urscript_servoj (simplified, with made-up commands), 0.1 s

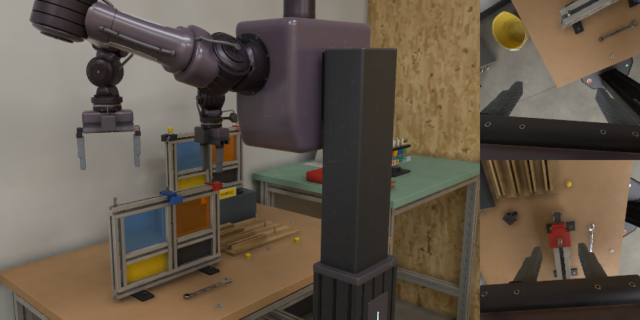R joints 106 28 -114 102 -71 10 75, 462 -101 1032, -1 1 -100, -100 2 1, 53. L joints 147 69 -140 130 -82 16 -67, 362 306 1116, 0 0 -100, -50 -87 0, 110. Torso joints 838. Base. Camera -680 927 1344, 69 -70 -19, -71 -70 -1
right: servoj([1.8432, 0.4834, -1.9909, 1.7887, -1.2311, 0.1775, 1.3020])
right: rq_move(131)
left: servoj([2.5605, 1.1993, -2.4493, 2.2603, -1.4308, 0.2850, -1.1637])
left: rq_move(0)
set_torso([0.838])
set_base([0.000, 0.000, 0.0000])

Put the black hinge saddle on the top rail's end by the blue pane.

right: servoj([1.8509, 0.4801, -1.9952, 1.7852, -1.2310, 0.1872, 1.3006])
left: servoj([2.5585, 1.1981, -2.4500, 2.2591, -1.4289, 0.2837, -1.1637])
set_base([0.000, 0.000, 0.0002])
